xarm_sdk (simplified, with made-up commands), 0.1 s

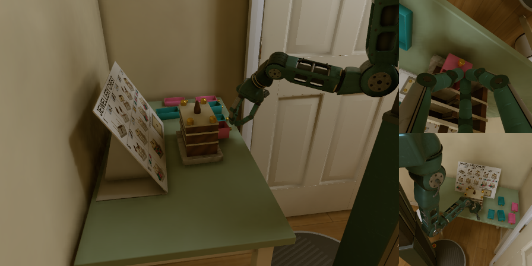R 355 186 879, 17 41 -90, -92 40 1, 4, tips 0 -12 152, 8 4 153, -9 5 153. Base. Camera -321 776 1331, 73 -48 -49, -55 -83 -1
arm.set_servo_cartesian([355.0, 186.1, 879.0, 179.4, 26.1, -113.5])
arm.set_gripper_position(23)
arm.move_thumb(0.0, -12.1, 152.4)
arm.move_index(7.7, 4.5, 152.9)
arm.move_middle(-8.6, 5.0, 153.1)
base.move(0.0, 0.0, 0.0)

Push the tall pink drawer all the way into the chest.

arm.set_servo_cartesian([359.2, 162.3, 858.9, 179.6, 26.0, -113.5])
arm.set_gripper_position(3)
arm.move_thumb(0.0, -7.1, 152.4)
arm.move_index(4.2, 2.3, 152.8)
arm.move_middle(-3.6, 2.0, 152.1)
base.move(-0.1, 0.0, 0.0)
